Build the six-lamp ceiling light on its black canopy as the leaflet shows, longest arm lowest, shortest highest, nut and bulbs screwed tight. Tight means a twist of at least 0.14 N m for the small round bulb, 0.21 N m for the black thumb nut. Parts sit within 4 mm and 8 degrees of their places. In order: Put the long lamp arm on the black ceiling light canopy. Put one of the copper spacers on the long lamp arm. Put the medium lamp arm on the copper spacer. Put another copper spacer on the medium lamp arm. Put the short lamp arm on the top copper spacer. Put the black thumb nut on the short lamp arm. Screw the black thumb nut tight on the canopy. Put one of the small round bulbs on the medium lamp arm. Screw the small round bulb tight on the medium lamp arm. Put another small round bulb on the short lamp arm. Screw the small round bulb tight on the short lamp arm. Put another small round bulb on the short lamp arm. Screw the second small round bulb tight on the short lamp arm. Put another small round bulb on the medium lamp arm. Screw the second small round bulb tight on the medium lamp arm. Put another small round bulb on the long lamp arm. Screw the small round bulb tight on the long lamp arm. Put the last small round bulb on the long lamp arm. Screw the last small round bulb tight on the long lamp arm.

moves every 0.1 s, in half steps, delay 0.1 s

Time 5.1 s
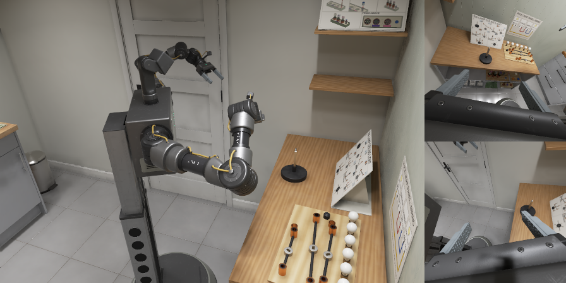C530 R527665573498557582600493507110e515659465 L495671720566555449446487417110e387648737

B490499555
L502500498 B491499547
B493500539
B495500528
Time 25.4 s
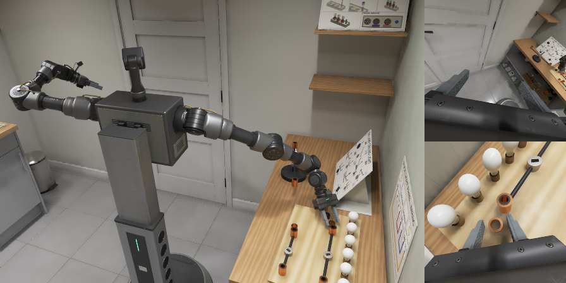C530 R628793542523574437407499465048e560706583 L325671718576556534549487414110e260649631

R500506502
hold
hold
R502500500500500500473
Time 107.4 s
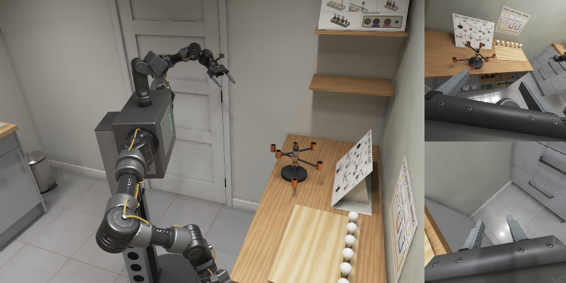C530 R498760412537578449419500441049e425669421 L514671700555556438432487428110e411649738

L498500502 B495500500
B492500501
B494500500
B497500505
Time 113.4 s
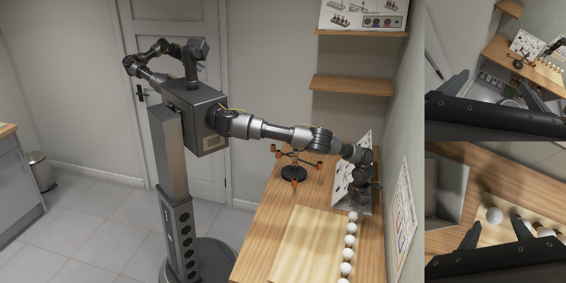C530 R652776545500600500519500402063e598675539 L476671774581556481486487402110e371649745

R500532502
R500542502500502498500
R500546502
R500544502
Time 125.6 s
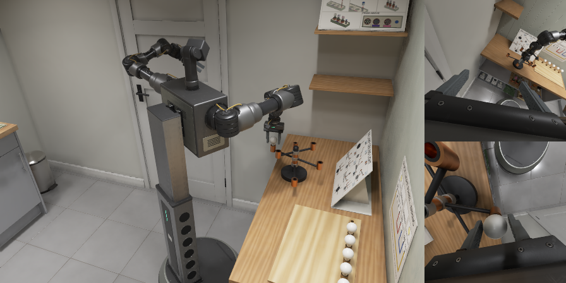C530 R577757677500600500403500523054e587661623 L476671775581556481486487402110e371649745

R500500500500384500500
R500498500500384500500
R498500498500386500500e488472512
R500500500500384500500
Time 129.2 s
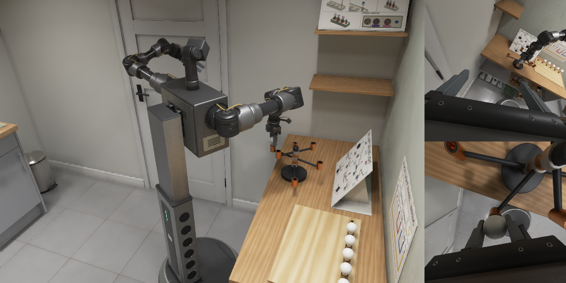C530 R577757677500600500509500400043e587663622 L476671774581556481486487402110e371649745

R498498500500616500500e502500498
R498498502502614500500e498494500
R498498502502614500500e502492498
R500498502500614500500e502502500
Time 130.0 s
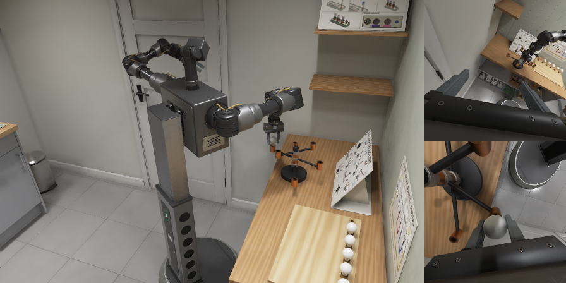C530 R577757677500600500400500495043e587664622 L476671774581556481486487402110e371649745

R500498502500552500500
R500498502500540500500
R500498500500530500500
R500498500500518500500
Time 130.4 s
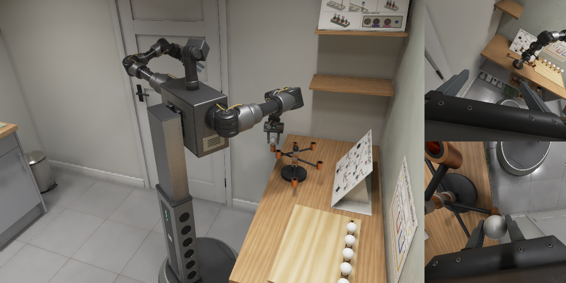C530 R577757677500600500405500530043e587664622 L476671774581556481486487402110e371649745

hold
hold
R500498500500504498520
hold
hold
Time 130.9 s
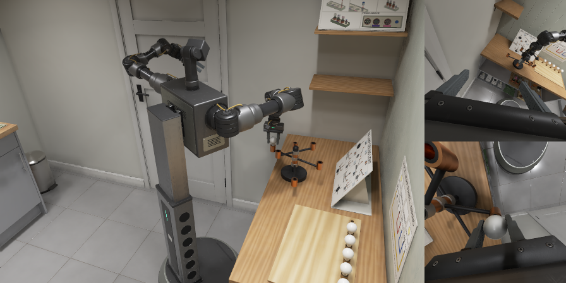C530 R577757677500600500406500534045e588664622 L476671774581556481486487402110e371649745

R500498500500502500500
R500496500
R500486498
R500470498e498464500
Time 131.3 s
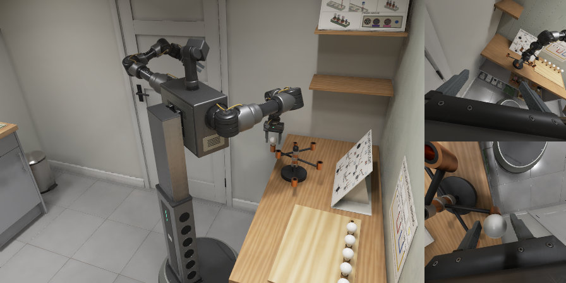C530 R577756677500600500406500535063e588664622 L476671775581556481486487402110e371649745

R500442500e496440499
R503420496e498432491
R518416479502496498500
R540430459505492495500
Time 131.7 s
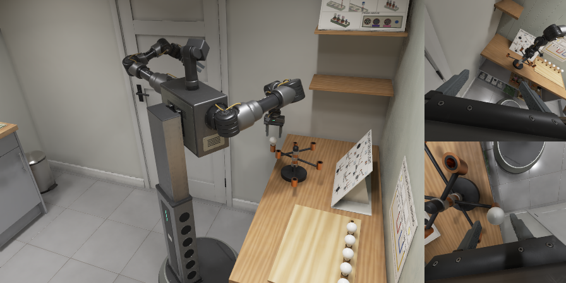C530 R578743676501600501406500535063e587653621 L476671775581556481486487402110e371649745

R567462435515488487500
R587494419523486474500
R594508410527486462500
R595508408529486455500
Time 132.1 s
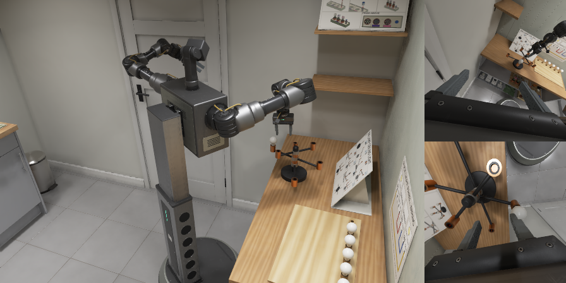C530 R593737663514598514404510527063e595647602 L476671775581556481486487402110e371649745

R587508408524488450500
R583508404516490450500
R578510399504490456500
R573512394494492466500e501524398
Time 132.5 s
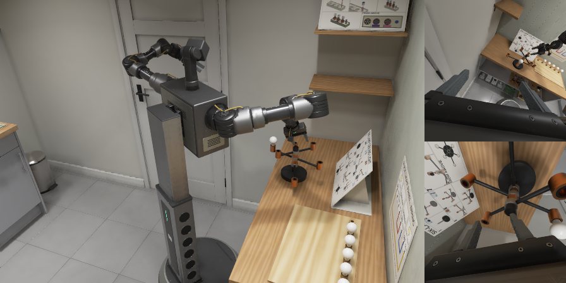C530 R611739642544584530411539522063e602652574 L476671774581556481486487402110e371649745

R566518386484494477500e494514405
R557518383478496486500e487514406
R549520381476496489500e483514409
R543522380475496491500e478512412
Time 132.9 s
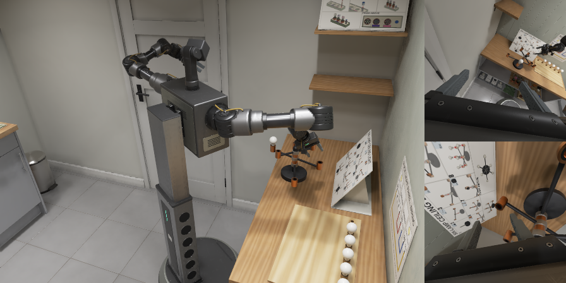C530 R625742618556580523417555512063e601656552 L476671774581556481486487402110e371649745

R538524377475494491500e474516410
R532526376475494493500e467526406
R524530374474496497500e461528413
R518532373475496503500e456532412
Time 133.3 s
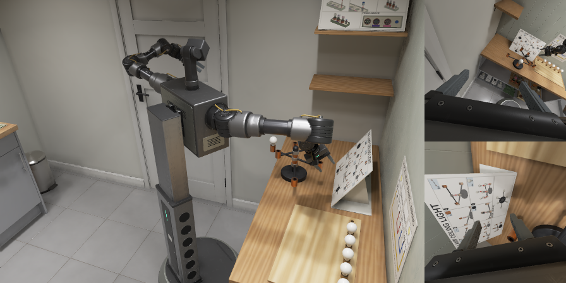C530 R632748592560580510420560498063e595660533 L476671774581556481486487402110e371649745

R513534376475492516500
R512538374476492528500
R511542378482490541500
R511544380486488550500
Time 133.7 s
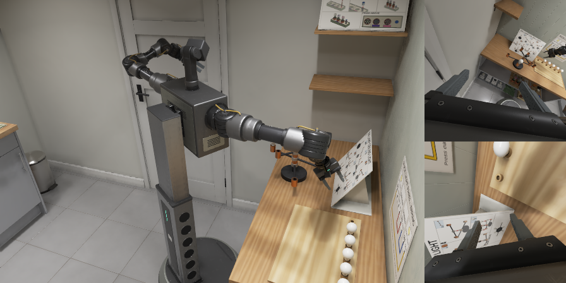C530 R635755565547588499413546484063e586664516 L476671774581556481486487402110e371649745

R512544384494486554500
R514544385498486553500
R515544389502486541500
R518544394504486531500
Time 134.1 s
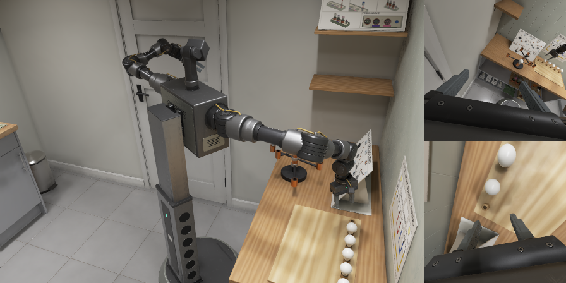C530 R638765541511599498404510473063e584666513 L476671774581556481486487402110e371649745

R515544421503490517500
R511540455501494506500
R504528480
R501514496
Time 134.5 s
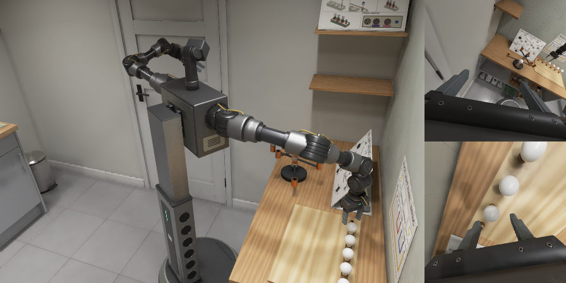C530 R641774526500600501406500467063e588671519 L476671774581556481486487402110e371649745

hold
R500502502
hold
hold
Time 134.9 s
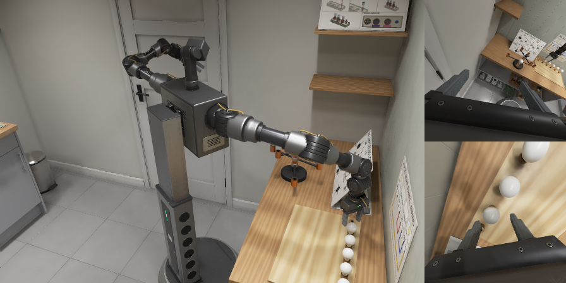C530 R641775526500600500406500467063e589672520 L476671774581556481486487402110e371649745

hold
hold
R504506501500498500500e504498509 Le496488499
R508516501
R509530504500498500500
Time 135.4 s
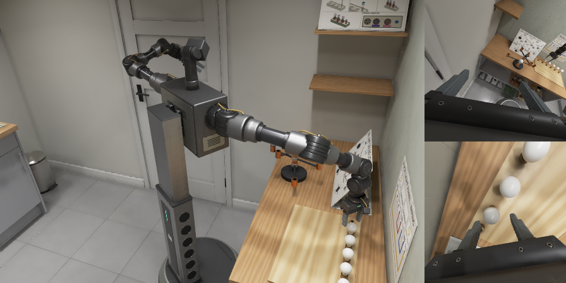C530 R641776526500600500406500466063e589672520 L476671774581556481486487402110e371649745

R511544504
R509548504500498500500
R504546503
R500530500
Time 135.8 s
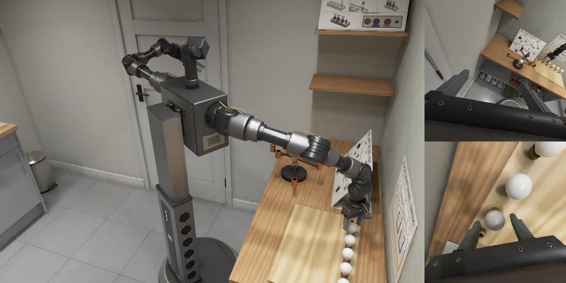C530 R643784527500600500406500465063e592678527 L476671774581556481486487402110e371648744

R500514498
hold
hold
R500500500500500498475
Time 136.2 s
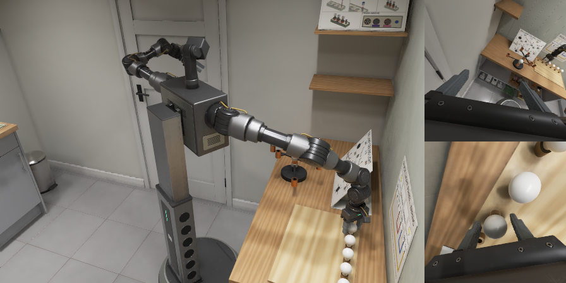C530 R643788527500600500406500465063e592681529 L476671774581556481486487402110e371648744

hold
R500500500
hold
hold
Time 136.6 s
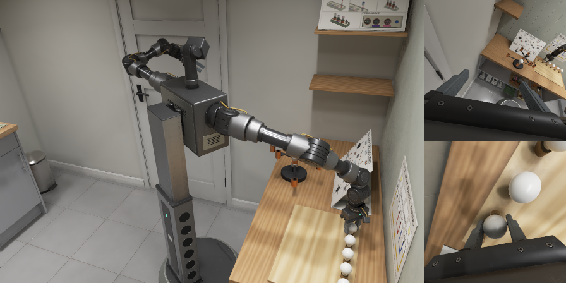C530 R643788527501600500406501465044e592681528 L476671774581556481486487402110e371648744

hold
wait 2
R500486500
R499468504500498500500
R499444518498486500500
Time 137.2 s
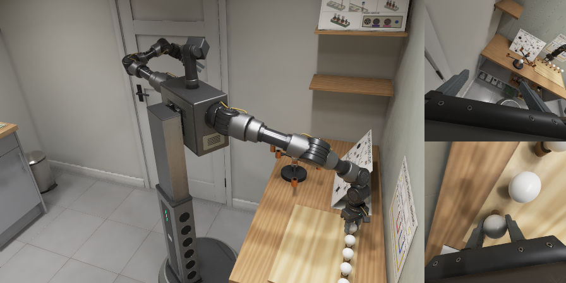C530 R643787527501600500406501465043e592680527 L476671774581556481486487402110e371648744

R497428538498470498500
R497430569494444487500
R500438598488422475500
R502442610482414464500
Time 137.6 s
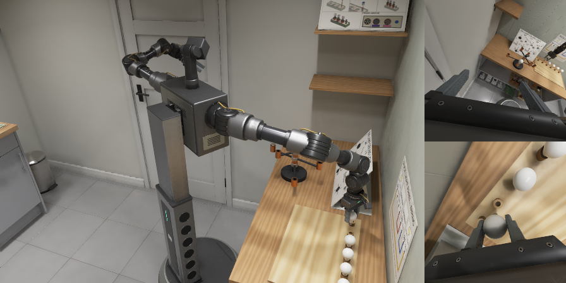C530 R643774535505600499417504444043e590670522 L476671774581556481486487402110e371648744

R505444613478414457500
R505446613474416452500
R505446613472418452500
R504446619470416454500e509502516
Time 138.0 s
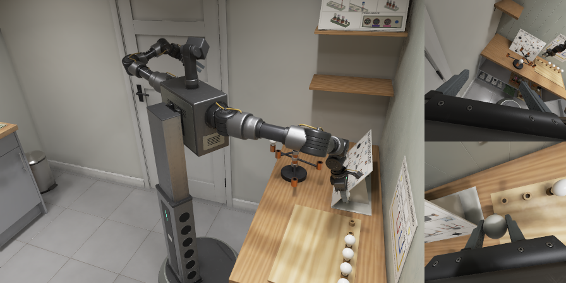C530 R644762559536593496468508406043e588664519 L476671774581556481486487402110e371648744

R502448620467418459500
R498454620465422471500
R495456623463422483500
R493460625459420490500
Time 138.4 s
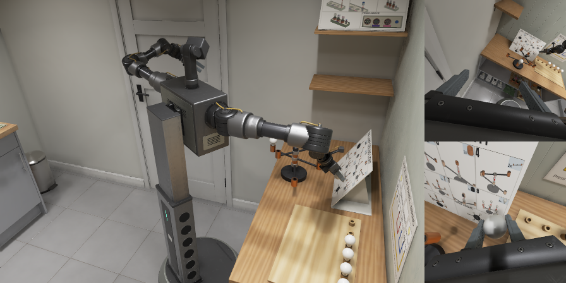C530 R644751584562579506527486405043e592663526 L476671774581556481486487402110e371648744

R489466622458422496500e533464586
R487470624456420508500e530452599
R484474619454418520500e526448611
R482476617454418530500
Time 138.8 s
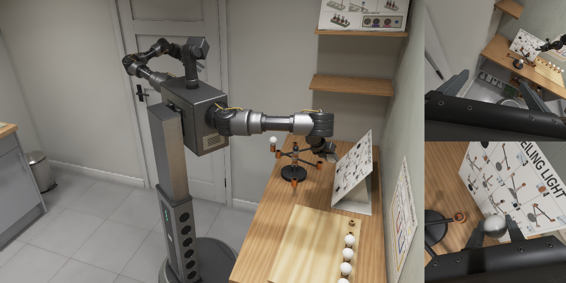C530 R641744610557581517573460444043e599656544 L476671774581556481486487402110e371648744

R479480610454418536500
R480482608458416541500
R480482606462416540500
R480482608467412534500
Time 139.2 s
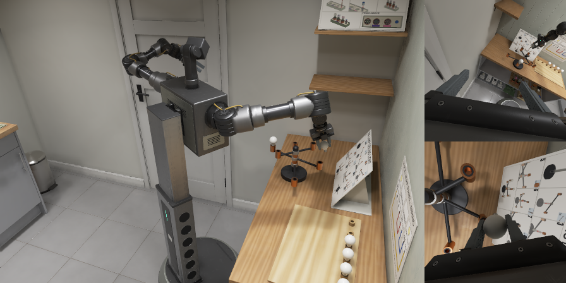C530 R637740634525596512596474510043e602647573 L476671774581556481486487402110e371648744

R482484606474414528500
R486494585487432516500
R493506560495454505500
R499514524500478502500
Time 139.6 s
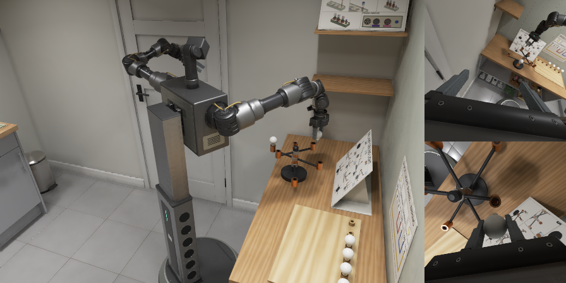C530 R634737655500600500576499566043e593648610 L476671775581556481487487402110e371648744

R501512504
R503506496
hold
hold
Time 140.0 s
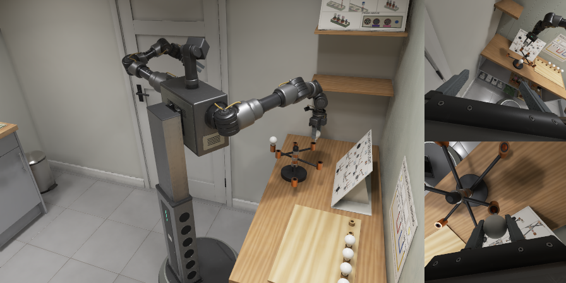C530 R633739658499600500569500573043e591650615 L476671774581556481486487402110e371648744

hold
hold
hold
hold
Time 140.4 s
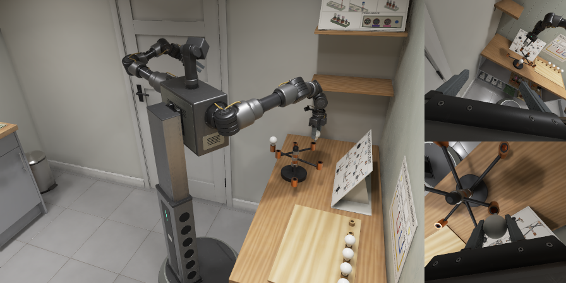C530 R633739659500600500569500573043e591650615 L476671775581556481486487402110e371648744

hold
hold
R500500500
hold
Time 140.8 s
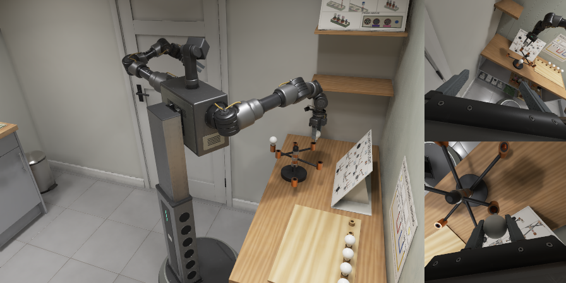C530 R633739659500600500569500572043e591650615 L476671774581556481486487402110e371648744

hold
hold
R498500500498498500500
R498500502498494500500
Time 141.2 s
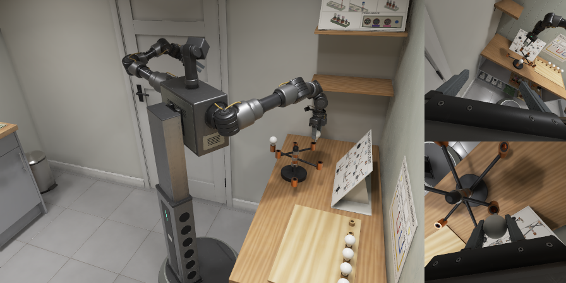C530 R634739658500600500569500573043e591650615 L476671774581556481486487402110e371648744

R495500503500488500500
R493500503500480500500
R493502503500478500500
R493506503500480500500
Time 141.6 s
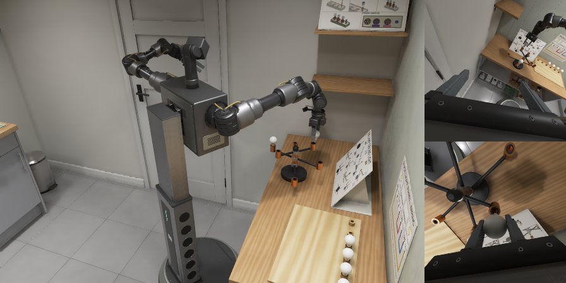C530 R632740659500600499561501580043e591650615 L476671775581556481486487402110e371648744

R493510503500482500500
R495510503500482500500
R498510502
R498510500
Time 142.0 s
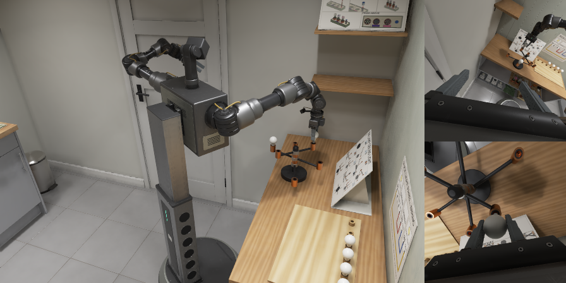C530 R631741660500600499550501587043e590650616 L476671774581556481486487402110e371648744

R498512498
R500512498
R500512500
R500512500
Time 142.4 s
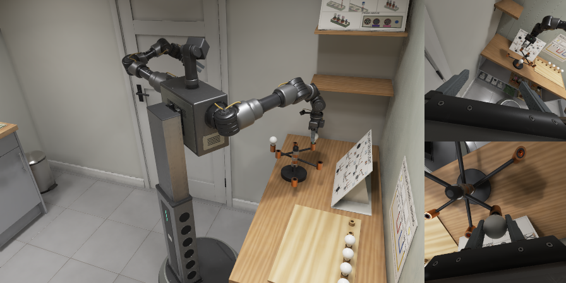C530 R631744660500600499550501587043e590651616 L476671774581556481486487402110e371648744

R500512500
R500510500
R500500500
hold
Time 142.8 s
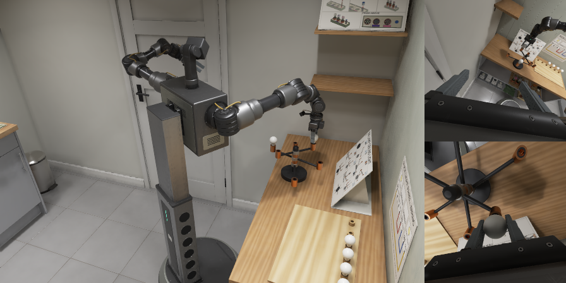C530 R631745660500600499550501587043e590652616 L475671774581556481486487402110e371648744

hold
hold
hold
hold
R500500498502530500500
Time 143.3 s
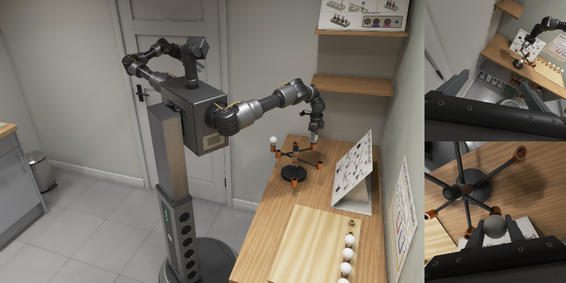C530 R631745660500600499550501587043e590652616 L476671774581556481486487402110e371648744

R500500498502564500500
R500500500502592498500e508526489
R500500498502608498500
R498500498502616500500
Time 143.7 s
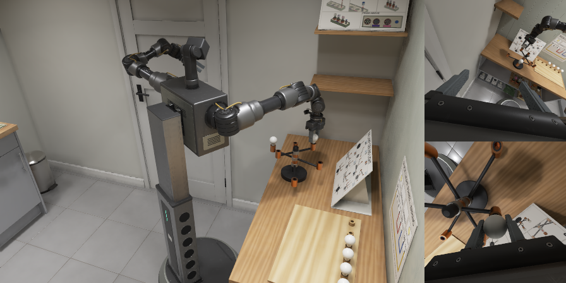C530 R631745660500600500585500552043e591655615 L476671775581556481486487402110e371648744

R498502498500620500500
R498502498500616500500
R496502497500616500500e503508496
R496502499500618500500e505496497
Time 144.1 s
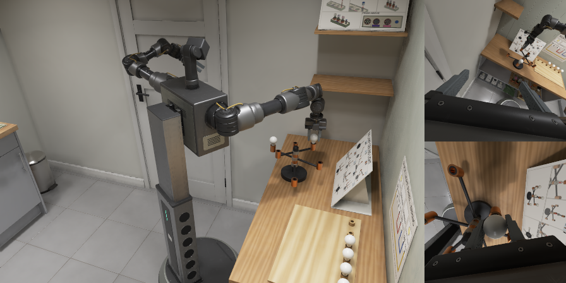C530 R631746660500600501595500469043e592661615 L476671775581556481486487402110e371648745

R496502499500618500500
R496502499500618500500e500502500
R496502499500618502500e502498502
R496502499502618502500
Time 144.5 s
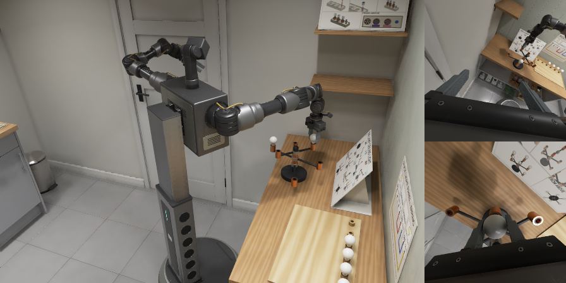C530 R631746660501600500538500407043e592661614 L476671774581556481486487402110e371648745

R496502501502618502500e502502498
R496502501502616502500e502496498
R496502501500618500500e502496502
R496502501500618500500e500500500
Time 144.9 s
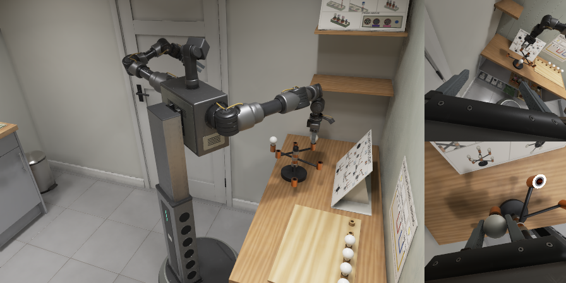C530 R631746660500600501454501411043e592660614 L476671774581556481486487402110e371648745

R498502502502616500500e500502502
R498502502502618502500e500504502 Le502500500
R498502502502616502500e502502500
R498500502500618500500e502502500
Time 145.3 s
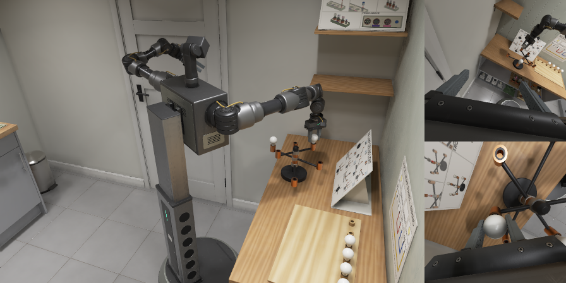C530 R631746660500600501403501477043e592661615 L476671774581556481486487402110e371647744

R500502502500620502500e501502504
R500502502502618502500e499502504 Le500494498
R500500502502618500500e500504500
R500502502502616500500e500500500 Le498494498
